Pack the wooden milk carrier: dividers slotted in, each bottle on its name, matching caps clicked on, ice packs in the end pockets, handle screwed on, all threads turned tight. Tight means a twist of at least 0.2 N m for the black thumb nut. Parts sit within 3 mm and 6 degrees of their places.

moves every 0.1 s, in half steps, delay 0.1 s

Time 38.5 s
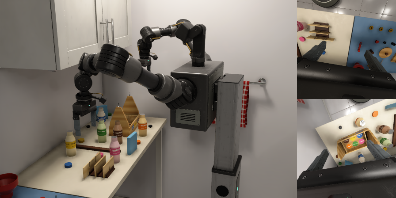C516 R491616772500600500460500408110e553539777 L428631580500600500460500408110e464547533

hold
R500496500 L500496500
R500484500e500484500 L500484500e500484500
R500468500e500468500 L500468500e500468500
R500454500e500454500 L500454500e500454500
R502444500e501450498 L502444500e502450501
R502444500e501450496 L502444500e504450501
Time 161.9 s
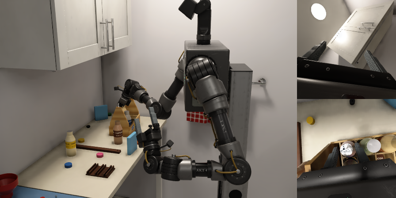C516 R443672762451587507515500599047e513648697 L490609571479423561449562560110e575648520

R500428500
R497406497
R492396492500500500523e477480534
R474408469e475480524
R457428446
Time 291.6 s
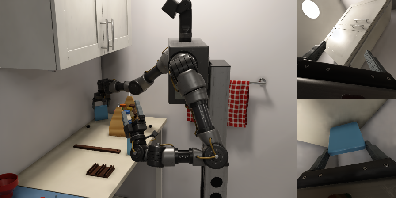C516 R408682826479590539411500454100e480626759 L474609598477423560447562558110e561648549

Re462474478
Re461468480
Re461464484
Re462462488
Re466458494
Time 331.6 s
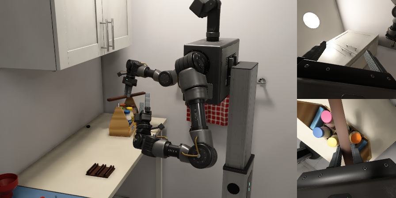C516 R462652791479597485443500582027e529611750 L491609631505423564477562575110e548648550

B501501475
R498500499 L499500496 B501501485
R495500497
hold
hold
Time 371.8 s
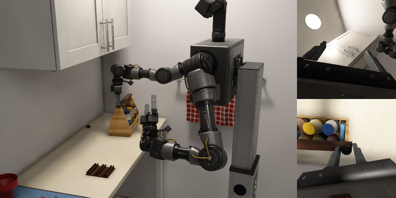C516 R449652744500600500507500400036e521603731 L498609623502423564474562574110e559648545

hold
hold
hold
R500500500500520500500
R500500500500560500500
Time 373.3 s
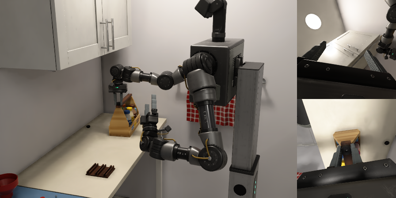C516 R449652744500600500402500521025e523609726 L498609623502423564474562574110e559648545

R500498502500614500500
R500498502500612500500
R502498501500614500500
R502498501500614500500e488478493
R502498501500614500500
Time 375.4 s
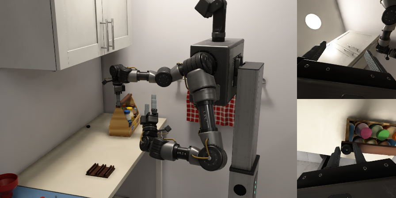C516 R449652744500600500488500599036e520603723 L498609623502423564474562574110e559648545

R500498500500378500500
R500500500500380500500
R500500500498380500500
R502502500498380500500
R500500500498380500500
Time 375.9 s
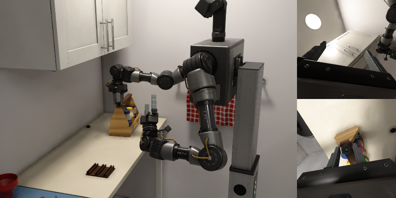C516 R449652744500600500404500529036e523609726 L498609623502423564474562574110e559648545

R500500500500378500500
R500498500500380500500
R500500500500380500500
R500498500500380500500
R500500500500380500500e493478514
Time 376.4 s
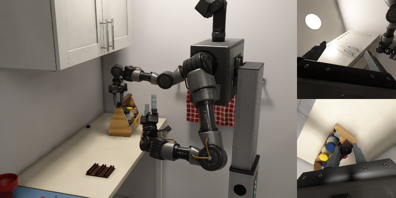C516 R449652744500600500427500431036e524609727 L498609623502423564474562574110e559648545

R500500500500380500500
R500500500498378499500
R502500500500382498500
R500498502500420500500
hold
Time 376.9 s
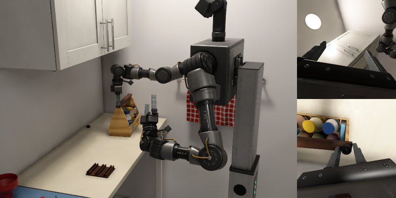C516 R449652744500600500512500401036e521602731 L498609623502423564474562574110e559648545

R500498500
R501500498498500500464
hold
hold
hold
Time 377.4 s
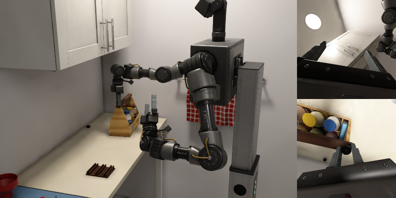C516 R449652744500600499527500404025e521602732 L498609623502423564474562574110e559648545

R500500500500506500500
R500500500500544498500
R500500500500588498500
R500500500500614500500
R500500502500620500500
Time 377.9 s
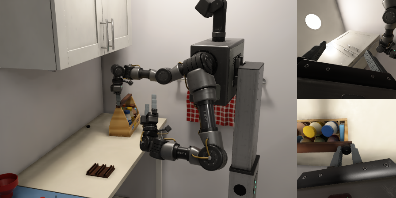C516 R449652744500600499488499401024e522604730 L498609623503423564474562574110e559648545

R500500502500620500500
R500500502502622500500
R500500502502622500500
R500500502500620500500
R500500502500620500500
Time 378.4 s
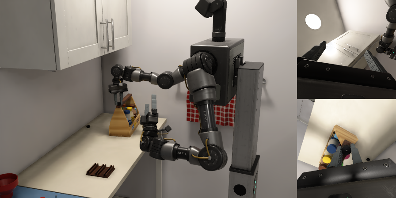C516 R449652744500600499413500451024e524609727 L498609622502423564474562574110e559648545

R500500502500620500500
R500500502500622500500
R500500502500622500500
R500500502500620500500e493490496
R500500502500620498500
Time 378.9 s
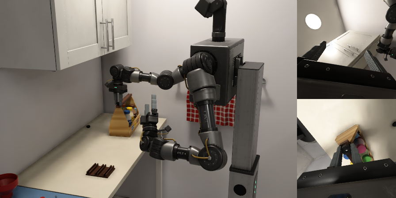C516 R449652744499600500420499559024e523608725 L498609623502423564474562574110e559648545

R502500501500620498500
R502500501500620500500
R502498501500620500500
R502498501500616500500
R502498501500580500500
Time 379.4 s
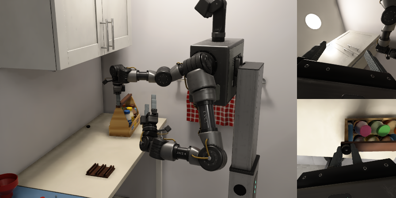C516 R449652744499600501511500599024e520603723 L498609623502423564474562574110e559648545

hold
hold
hold
R502498501500498500512
hold
hold
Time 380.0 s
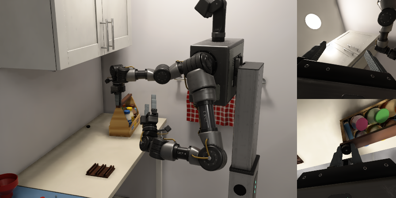C516 R449652744500600501536499593024e518599721 L498609623502423564474562574110e559648545

hold
hold
hold
R500500498500480500500e505512505
R500500498500440500500
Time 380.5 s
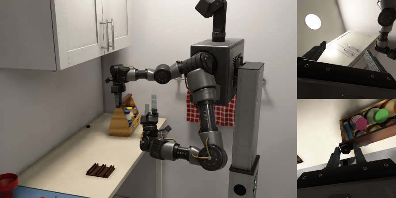C516 R449652744500600501535499594036e518599721 L498609623503423564474562574110e559648545

R500500500500404498500
R500500502500386500500
R500500502498384500500
R502502500498386500500
R500500500500388500500
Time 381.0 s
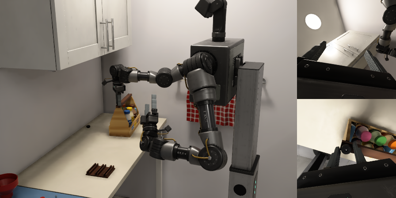C516 R449652744500600500461499592036e521605724 L498609623503423564474562574110e559648545

R500500500500386500500
R500500500500386500500
R500500500498386500500
R502500500498388500500
R500498500500386500500
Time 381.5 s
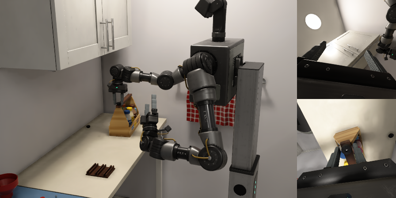C516 R449652744500600500402500519036e523609726 L498609623503423564474562574110e559648545

R500500500500386500500
R500500500500386500500
R500500500498388500500
R500500500500388500500e493480514
R500500500500386500500
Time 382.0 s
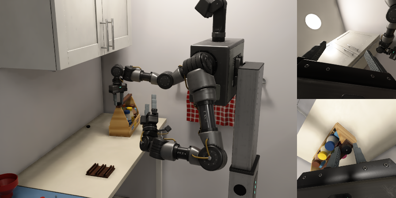C516 R449652744500600500424500435036e524609727 L498609623502423564474562574110e559648545

R500500500500386500500
R500498500500404498500
R502498500500448498500
hold
R502500500498500500500
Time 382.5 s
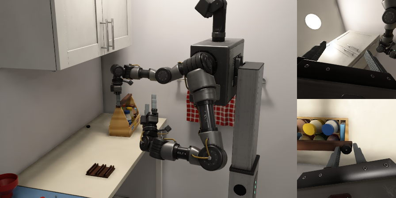C516 R449652744500600500506500400036e521603731 L498609623502423564474562574110e559648545

R500500500498500500464
R500500502500500500500
hold
R500500500
hold
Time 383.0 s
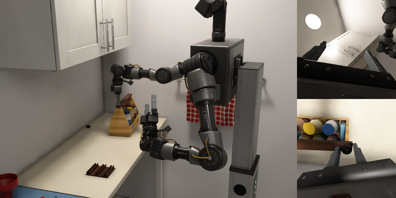C516 R449652744500600500506500400036e522603731 L498609623502423564474562574110e559648545

hold
hold
hold
R500500500500520500500
R500500500500560500500
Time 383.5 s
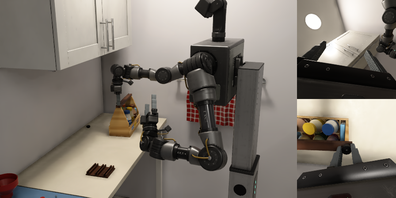C516 R449652744500600500505500400025e521603731 L498609623502423564474562574110e559648545

R500500500500594500500
R500500502500608500500
R500500502500612500500
R500500502500612500500
R500500500500610500500
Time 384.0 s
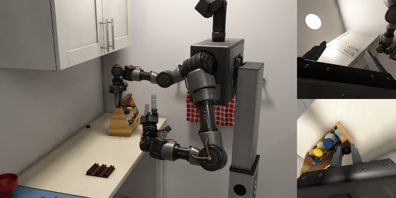C516 R449652744500600500430500428025e523608728 L498609622502423564474562574110e559648545

R500500502500610500500
R500500502500610500500
R500500502500610500500
R500500502500610500500
R500500502500610500500
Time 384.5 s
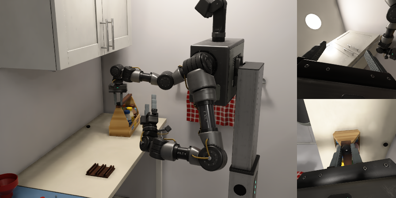C516 R449652744500600499400500507025e523609726 L498609622502423564474562574110e559648545

R500500502500612500500
R500500502500610500500
R500500502500610500500e490484494
R500500502500612500500
R500500502500610498500
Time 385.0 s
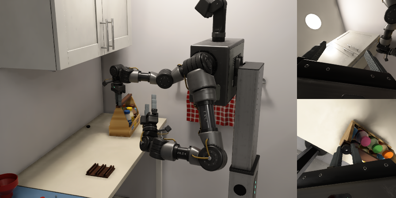C516 R449652744499600500456500590025e522607725 L498609622502423564474562574110e559648545

R500500502500610498500
R502498501500590500500e487474489
R502498501500552500500
hold
R502498501500502500500
